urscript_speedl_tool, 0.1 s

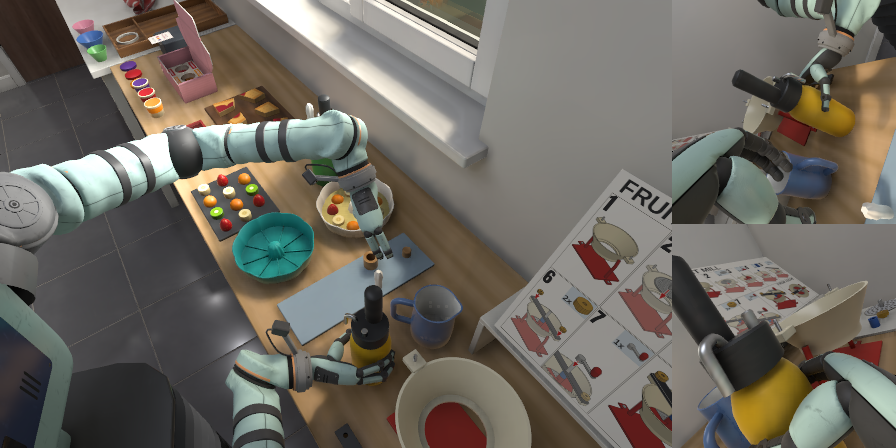R 10 698 325, 65 25 72, 74 0 -67, 60, tips 13 4 104, 17 76 105, 3 77 105. L 30 617 480, 25 97 3, -25 3 97, 39, tips 13 -14 104, 18 -65 105, 3 -65 105. Base. Camera 1594, -6 76 65, 100 7 0

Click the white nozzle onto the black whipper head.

speedl(in_tool([0.000, 0.000, 0.000, 0.00, 0.00, 0.00]), a=5) # right
rq_move(113) # right
set_thumb([0.000, 0.000, 0.000]) # right
set_index([0.000, 0.000, 0.000]) # right
set_middle([0.000, 0.000, 0.000]) # right
speedl(in_tool([0.012, 0.036, 0.198, -0.14, 0.72, -0.61]), a=5) # left
rq_move(131) # left
set_thumb([0.000, 0.000, 0.000]) # left
set_index([0.000, 0.000, 0.000]) # left
set_middle([0.000, 0.000, 0.000]) # left
set_base([0.000, 0.000, 0.00])
